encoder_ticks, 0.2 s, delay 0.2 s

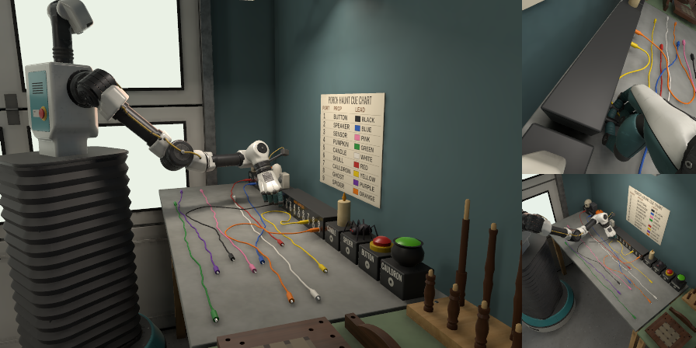R joints 37 24 51 -11 -88 119, 496 -555 14, 28 -2 -96, -60 -79 -15, 0, tips 15 37 105, 19 57 108, 6 45 63, -10 43 56, -22 41 51. Torso joints 327. Base. Camera -665 -1417 419, 76 62 -19, 63 -78 -2
2470,2323,2626,1922,1044,3400,0,15,37,105,19,57,108,6,45,63,-10,43,56,-22,41,51,327,0,0,2048

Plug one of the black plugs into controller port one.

2492,2326,2591,1918,1067,3394,0,21,60,89,24,34,90,6,44,64,-10,43,56,-21,40,52,327,0,0,2048
